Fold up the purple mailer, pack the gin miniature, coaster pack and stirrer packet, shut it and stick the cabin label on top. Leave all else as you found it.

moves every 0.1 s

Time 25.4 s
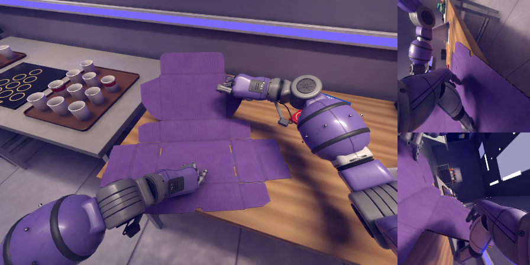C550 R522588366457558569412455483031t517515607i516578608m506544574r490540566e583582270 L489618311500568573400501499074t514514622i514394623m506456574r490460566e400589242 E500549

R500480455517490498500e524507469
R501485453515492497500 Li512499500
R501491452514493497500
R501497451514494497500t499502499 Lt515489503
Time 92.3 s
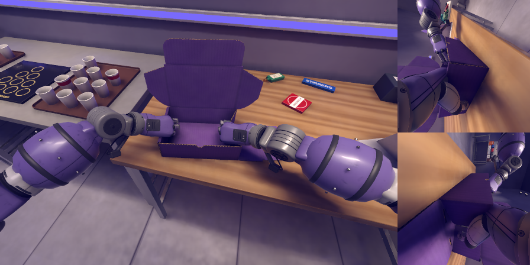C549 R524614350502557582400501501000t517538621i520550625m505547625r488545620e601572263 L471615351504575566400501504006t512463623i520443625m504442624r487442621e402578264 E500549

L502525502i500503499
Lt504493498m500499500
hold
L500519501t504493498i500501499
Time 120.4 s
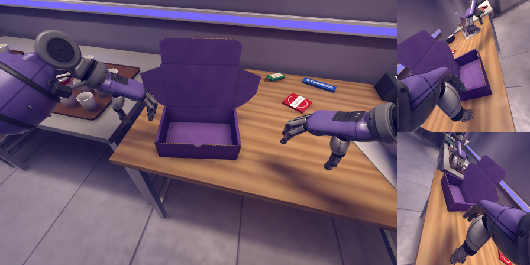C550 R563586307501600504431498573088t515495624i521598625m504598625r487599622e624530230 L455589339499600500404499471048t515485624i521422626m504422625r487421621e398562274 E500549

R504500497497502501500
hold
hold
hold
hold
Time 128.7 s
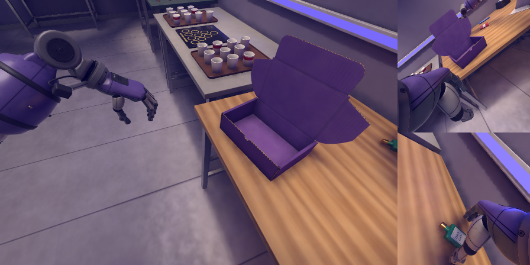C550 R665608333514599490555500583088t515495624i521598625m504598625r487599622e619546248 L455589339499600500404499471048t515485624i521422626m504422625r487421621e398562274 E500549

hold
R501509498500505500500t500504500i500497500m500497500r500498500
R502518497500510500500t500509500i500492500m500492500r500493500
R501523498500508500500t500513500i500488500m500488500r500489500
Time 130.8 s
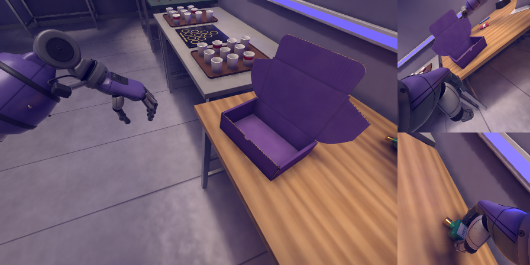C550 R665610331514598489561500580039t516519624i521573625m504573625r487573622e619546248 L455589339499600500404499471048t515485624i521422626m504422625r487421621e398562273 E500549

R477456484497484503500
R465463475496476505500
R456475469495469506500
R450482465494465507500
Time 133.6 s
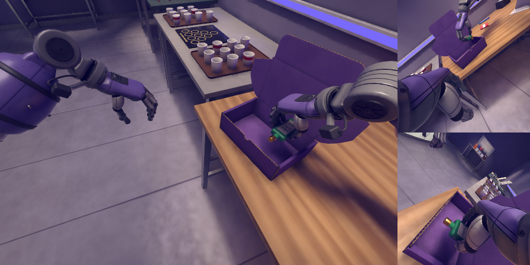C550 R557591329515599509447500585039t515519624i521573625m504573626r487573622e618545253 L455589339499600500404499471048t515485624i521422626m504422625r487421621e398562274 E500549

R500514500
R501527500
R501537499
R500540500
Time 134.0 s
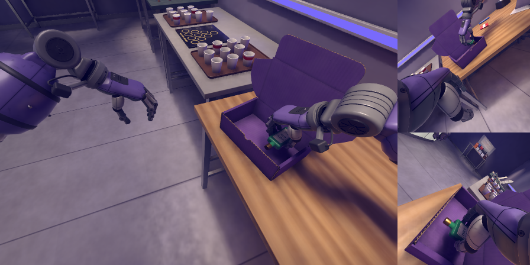C550 R557602329515598509447500585039t515519624i521573625m504573626r487573622e617548252 L455589339499600500404499471048t515485624i521422626m504422625r487421621e398562274 E500549

R499539500
R500531500
R500524499
R500516499
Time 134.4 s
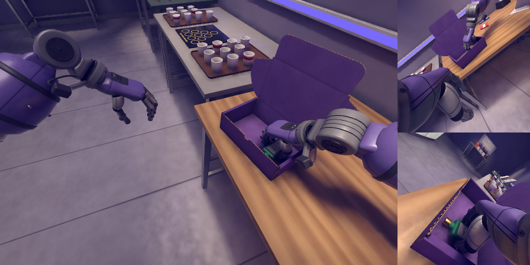C550 R557614329515598509447500585039t515519624i521573625m504573626r487573622e616554252 L455589339499600500404499471048t515485624i521422626m504422625r487421621e398562274 E500549

R500508500
hold
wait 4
R499500501
hold
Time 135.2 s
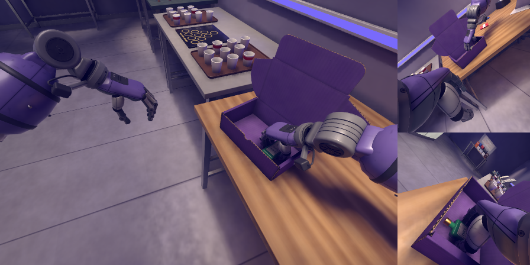C550 R557615329515598509447500585039t515519624i521572625m504573626r487573622e615555252 L455589339499600500404499471048t515485624i521422626m504422625r487421621e398562274 E500549

hold
hold
Rt500509498i500496499m500497499r500498500
Rt500499500i500499500m500499500r500499500
R500499500i500501500m500501500r500501500
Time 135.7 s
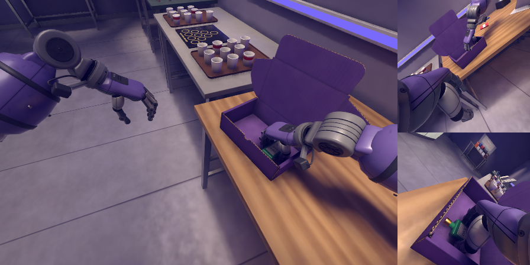C550 R557615329515598509447500585040t515517624i521572625m504573626r487573622e615555252 L455589339499600500404499471048t515485624i521422626m504422625r487421621e398562274 E500549

Rt500499500i500502500m500502500r500502500
Rt500499500i500503500m500503500r500503500
Rt500498500i500503500m500503500r500503500
Rt500493500i500509500m500509500r500509500
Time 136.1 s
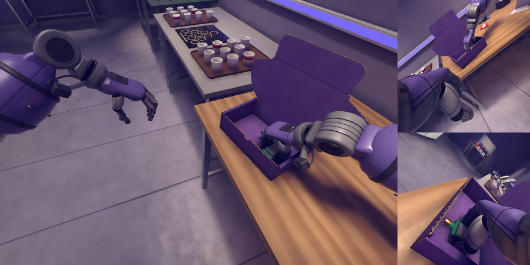C550 R557615329515598509447500585045t515515624i521575625m504576626r487576622e615555252 L455589339499600500404499471048t515485624i521422626m504422625r487421621e398562274 E500549

Rt500488500i500514500m500513500r500513500
Rt500484500i500517500m500517500r500517500
Rt500483500i500517500m500518500r500518500
Rt500483499i500514500m500518500r500518500
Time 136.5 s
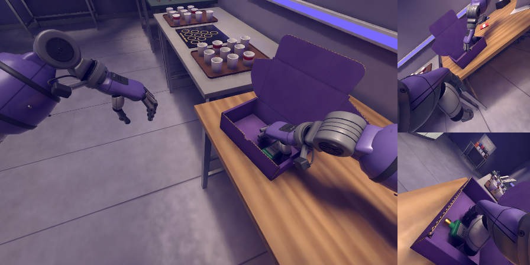C550 R557615329515598509447500585080t515499624i521594626m504594626r487595622e615555252 L455589339499600500404499471048t515485624i521422626m504422625r487421621e398562274 E500549

Rt500483495i500517495m500518496r500518497
Rt500482492i500517492m500516493r500517493
Rt501478486i500517490m500516490r500515491
Rt500480486i500509493
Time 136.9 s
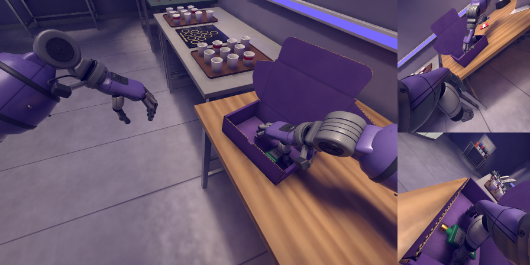C550 R557615329515598509447500585096t515478617i521614620m504615620r487616616e615555252 L455589339499600500404499471048t515485624i521422626m504422625r487421621e398562274 E500549

Rt502484488i500507495r500506496
Rt499491492
Rt499495495
R500490499t498498497
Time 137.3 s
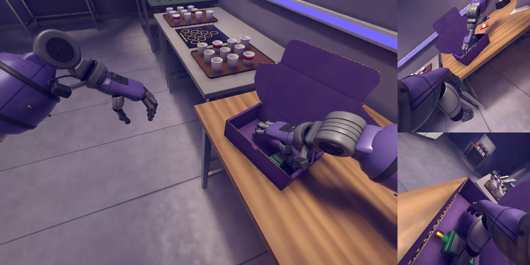C550 R557615329515598509447500585096t515463606i521621615m504621615r487622612e615555252 L455589339499600500404499471048t515485624i521422626m504422625r487421621e398562274 E500549

R500475499t497498497
R501458499500499500500t498503503e506480500
R501446497500498501500t500507507
R502448485498494502500t502508507
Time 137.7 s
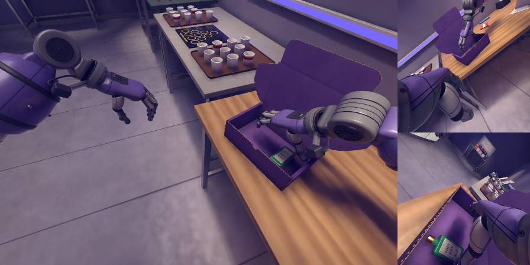C550 R557600328514599510446500584096t513465608i521621615m504621615r487622612e618548251 L455589339499600500404499471048t515485624i521422626m504422625r487421621e398562274 E500549

R503466467495487505500t502506505
R507482453493481506500
R512493446492479507500
R522495447490480506500t500501501
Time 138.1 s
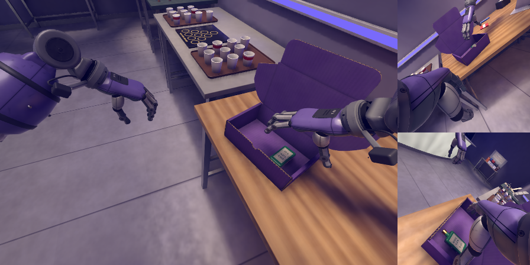C550 R560590311506600504428501570096t515471613i521621615m504621615r487622612e623536237 L455589339499600500404499471048t515485624i521422626m504422625r487421621e398562274 E500549

R535493455489485503500
R547490460489488500500
R552489463489490498500
R554489465489491498500
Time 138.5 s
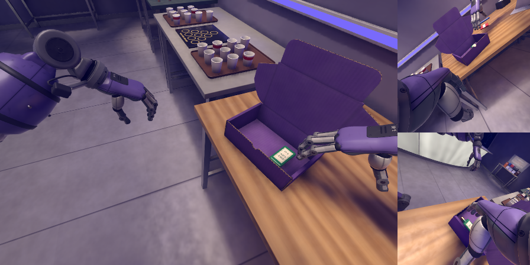C550 R576586293505599491417509554096t515472614i521621615m504621615r487622612e624524220 L455589339499600500404499471048t515485624i521422626m504422625r487421621e398562274 E500549

R554491468491491498500e496485474
R557497474495491499500e496490480
R561505483500490500500e497495486
R564511491504490501500e499500493
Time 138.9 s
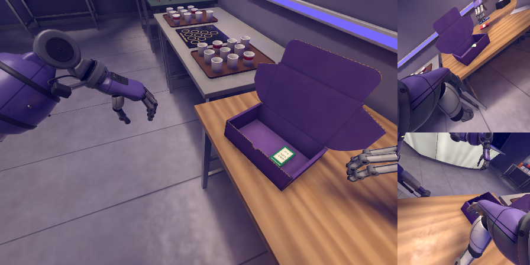C550 R599585282507599486410513542096t515472614i521621615m504621615r487622612e623518211 L455589339499600500404499471048t515485624i521422626m504422625r487421621e398562274 E500549

R566515496508490501500
R566516499510491501500
R566518499509491501500
R564518499509491501500
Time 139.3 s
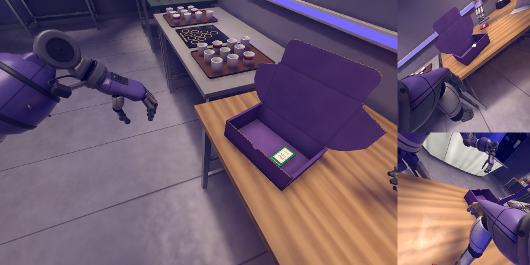C550 R625591282506600499405506531096t515472614i521621615m504621615r487622612e623521213 L455589339499600500404499471048t515485624i521422626m504422625r487421621e398562274 E500549

R559521499509491501500
R549524499508492501500
R539528499506494501500
R526523500503496500500
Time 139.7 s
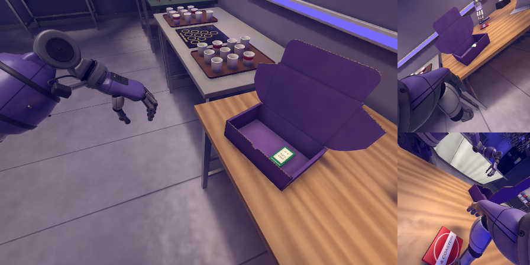C550 R646600282502599511402499521096t515472614i521621615m504621615r487622612e625529224 L455589339499600500404499471048t515485624i521422626m504422625r487421621e398562274 E500549

R513513500
hold
hold
hold
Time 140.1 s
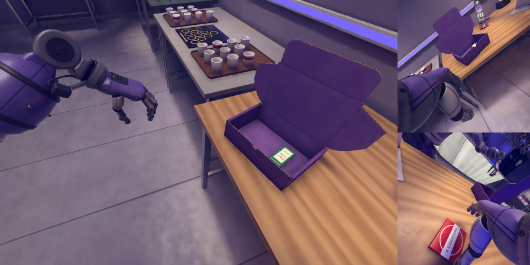C550 R649603282502599512402500519096t515472614i521621615m504621615r487622612e625532227 L455589339499600500404499471048t515485624i521422626m504422625r487421621e398562274 E500549

R500511500t500505503i500493504m500495504r500494504
R500522501t500511507i500488508m500489508r500488508
R500526501t500511507i500488508m500488508r500487508
R500523501i500488506m500488506r500487506
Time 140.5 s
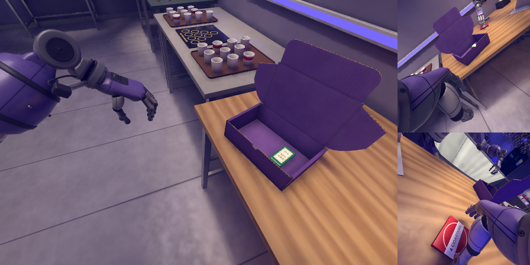C550 R649610282502599512402500519096t515481620i521612621m504613622r487612619e624535230 L455589339499600500404499471048t515485624i521422626m504422625r487421621e398562274 E500549

R500518500t500505502i500487504m500487503r500487503
R500515500t500507503i500488503m500488502r500489501
R500510500t500511503i500492501m500490500r500490500
Rt500510502i500494500m500495500r500496500
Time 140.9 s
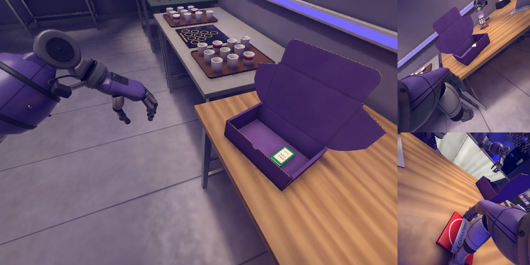C550 R649616282502599512402500519093t515489623i521597626m504598625r487597622e624538233 L455589339499600500404499471048t515485624i521422626m504422625r487421621e398562274 E500549

Rt500509501m500496500r500497500
Rt500503501i500499500m500499500r500496500
Rt500510502i500495501m500497500r500495500
Rt500517503i500491502m500495500
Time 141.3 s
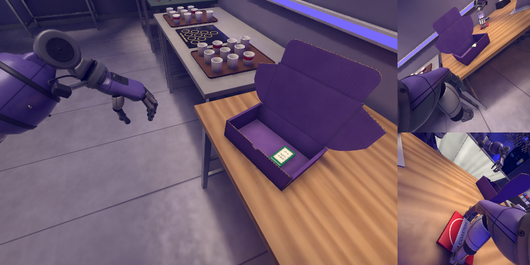C550 R649616282502599512402500519087t515494624i521596625m504596625r487594622e624538233 L455589339499600500404499471048t515485624i521422626m504422625r487421621e398562274 E500549

Rt500520502i500490501m500494500r500498500
Ri500489501m500493500
Rr501497500
hold
R499498500t499518502
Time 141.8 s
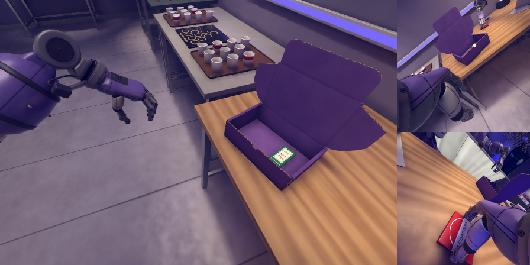C550 R649616282502599512402500519084t516496625i521595626m504595625r488593621e624538233 L455589339499600500404499471048t515485624i521422626m504422625r487421621e398562274 E500549

R498487500
R495473500
R486460499498502499500
R473454500497503498500
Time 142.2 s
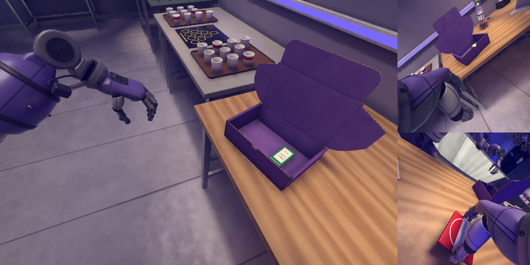C550 R645605282504599510402501521084t515495625i521595626m504595625r488593621e624531226 L455589339499600500404499471048t515485624i521422626m504422625r487421621e398562274 E500549

R457459500495504498500
R444466500493505498500e496477466
R437474500492507498500e495483471
R435478500492507498500e496487481
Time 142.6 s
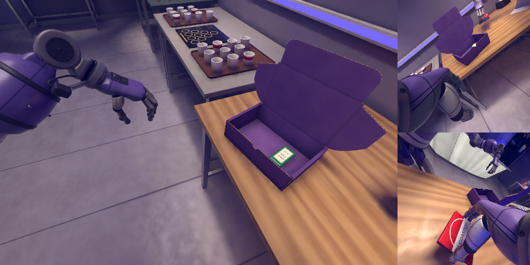C550 R623591282509600500404508528084t515495625i521595626m504595625r488593621e623522213 L455589339499600500404499471048t515485624i521422626m504422625r487421621e398562274 E500549

R433480500492507498500e497490489
R434481500492507498500
R434481500492507498500
R436481501492507498500
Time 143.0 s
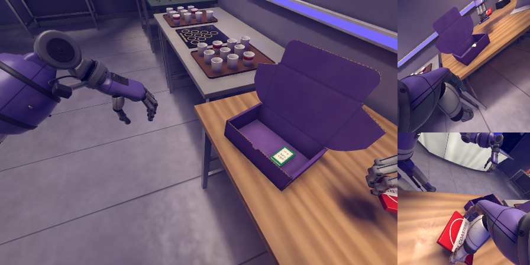C550 R596584281513598488408516536084t515495625i521595626m504595625r488593621e622518210 L455589339499600500404499471048t515485624i521422626m504422625r487421621e398562274 E500549

R437485507494510499500
R443491515496513500500
R450500529500518503500
R457508542503523505500
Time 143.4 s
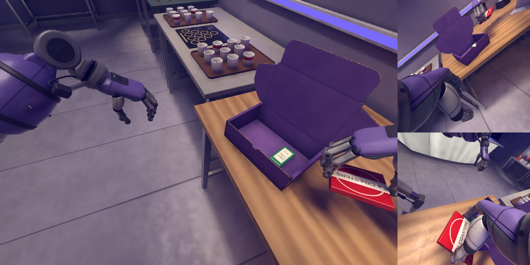C550 R574581289509598482417517554084t515495625i521595626m504595625r488593621e624523220 L455589339499600500404499471048t515485624i521422626m504422625r487421621e398562274 E500549

R460513550505526506500t501518502r499497500
R461515552506527506500
R461515552507527505500
R462515553508525505500
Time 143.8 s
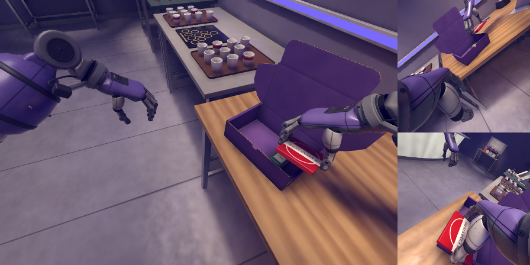C550 R557587310496599489442507581084t515495625i521595626m504595625r487591621e623537238 L455589339499600500404499471048t515485624i521422626m504422625r487421621e398562274 E500549

R467513555508519502500e482534549
R475511558509511497500e477529550
R487507562511499489500
R497504559511490485500
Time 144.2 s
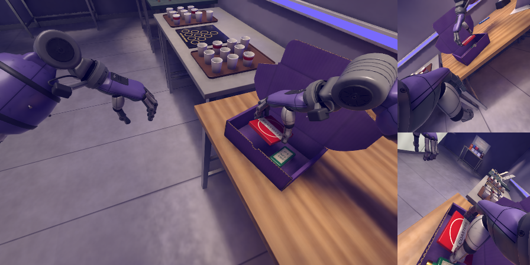C550 R549591335503600502449500586084t516495625i521595626m504595625r487591621e614549258 L455589339499600500404499471048t515485624i521422626m504422625r487421621e398562274 E500549

R501502540508490488500
R502501517
hold
Rt499518502r500498501
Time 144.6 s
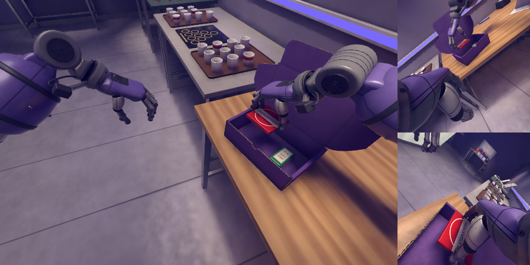C550 R549591342510599507444500583084t516495625i521595626m504595625r487591621e610551265 L455589339499600500404499471048t515485624i521422626m504422625r487421621e398562274 E500549

hold
hold
R501501500
hold
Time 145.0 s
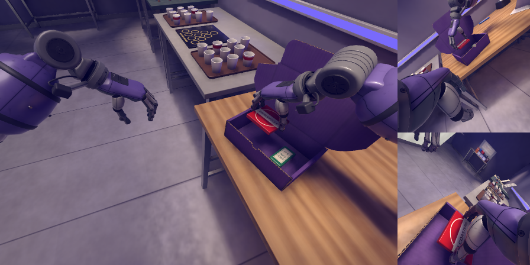C550 R549591342510599507444500583084t515495625i521595626m504595625r487591622e610551265 L455589339499600500404499471048t515485624i521422626m504422625r487421621e398562274 E500549

hold
R501500500i499489501r501499500
hold
hold
R499513500
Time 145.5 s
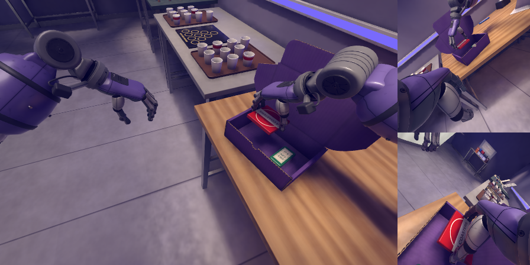C550 R550591342510599507444499583084t515495625i521595626m504595625r487591622e610551265 L455589339499600500404499471048t515485624i521422626m504422625r487421621e398562274 E500549

R499527500
R499540499
R500541500
R500538500
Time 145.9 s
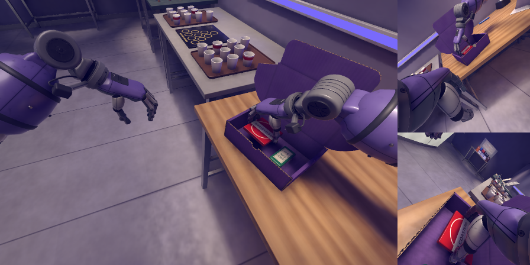C550 R550607342510599507444500583084t515495625i521595626m504595625r487591622e609556263 L455589339499600500404499471048t515485624i521422626m504422625r487421621e398562274 E500549

R500532500e497509499
R500523500
R500515500
R500509499
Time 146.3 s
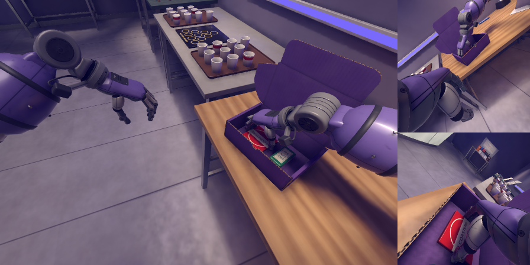C550 R550615342510599507444500583084t515495625i521595626m504595625r487591622e608559263 L455589339499600500404499471048t515485624i521422626m504422625r487421621e398562274 E500549

hold
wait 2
Rt500509501i500494501m500497500r500499500
R500500500t501500500i500500501m500499500r500499500
Rt500499500i500501500m500501500r500501500
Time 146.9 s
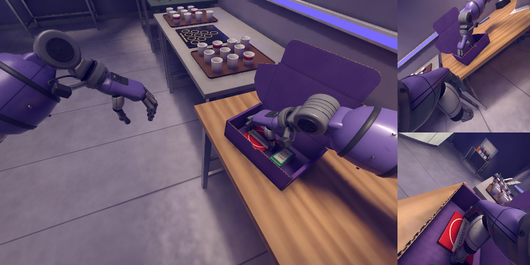C550 R550616342510599508444499583086t515494624i521595626m504595625r487592622e608560263 L455589339499600500404499471048t515485624i521422626m504422625r487421621e398562274 E500549

Rt500499500i500502500m500502500r500502500
Rt500499500i500502500m500502500r500503500
Rt500498500i500503500m500503500r500504500
Rt500495499i500506499m500507500r500509500
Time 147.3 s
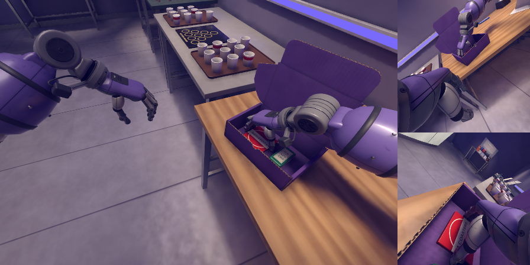C550 R550616342510599507444500583093t515491624i521599626m504599625r487595622e608560263 L455589339499600500404499471048t515485624i521422626m504422625r487421621e398562274 E500549

Rm500507500r500512500
Rt500499500i500504499r500508500
hold
hold
R500499500
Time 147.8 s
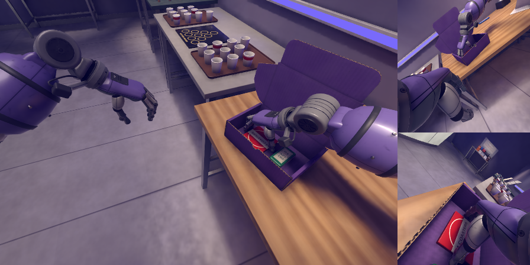C550 R550616342510599507444500583096t515490624i521604625m504605625r487605622e608560263 L455589339499600500404499471048t515485624i521422626m504422625r487421621e398562274 E500549

R500490500
R500475500
R500458499
R500446497499501501500
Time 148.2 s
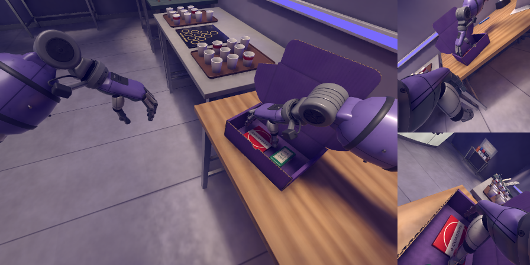C550 R549607342510599507444499583096t515489624i521604625m504605625r487605622e609556263 L455589339499600500404499471048t515485624i521422626m504422625r487421621e398562274 E500549

R500449486497504504500
R499465469494509510500
R502480453492509512500
R509490446491505511500
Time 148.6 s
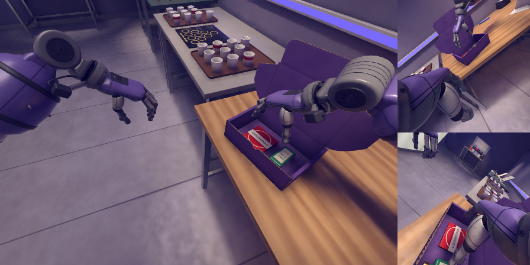C550 R549591330499600500452499588096t515489624i521604625m504605625r487605622e615549256 L455589339499600500404499471048t515485624i521422626m504422625r487421621e398562273 E500549

R519492445491496506500
R529490447491486501500
R535487449492478497500
R538486449493474496500
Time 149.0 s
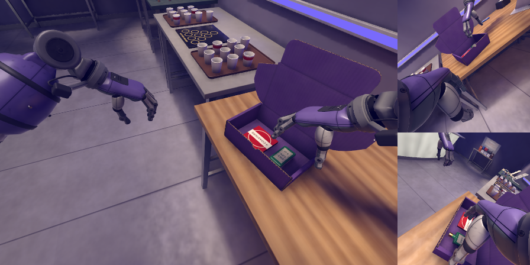C550 R559587308498599489439507579096t515489624i521604625m504605625r487605622e623537238 L455589339499600500404499471048t515485624i521422626m504422625r487421621e398562274 E500549

R539485449493473496500
R538486450493474496500e502470459
R540488454494479496500
R541492463496489496500
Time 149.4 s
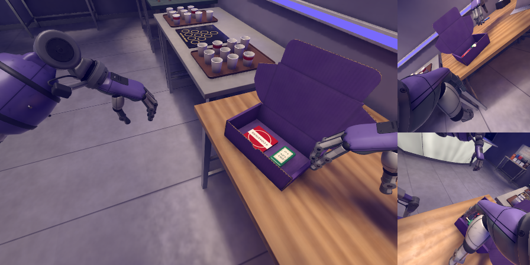C550 R575581288509598482417517553096t515489624i521604625m504605625r487605622e624523220 L455589339499600500404499471048t515485624i521422626m504422625r487421621e398562274 E500549

R547497473497504496500
R552503484499520496500
R554507492501530497500
R555508495503534497500
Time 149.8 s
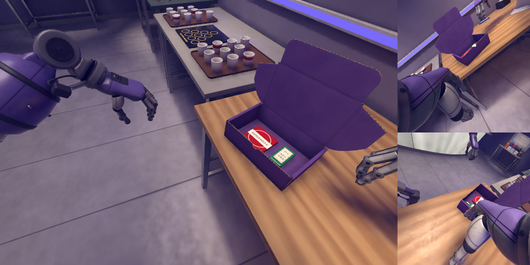C550 R595581280509597479430521568096t515489624i521604625m504605625r487605622e620513205 L455589339499600500404499471048t515485624i521422626m504422625r487421621e398562274 E500549

R555508496503535496500
R554508496503535496500
R554509496503535496500
R554509496504535497500
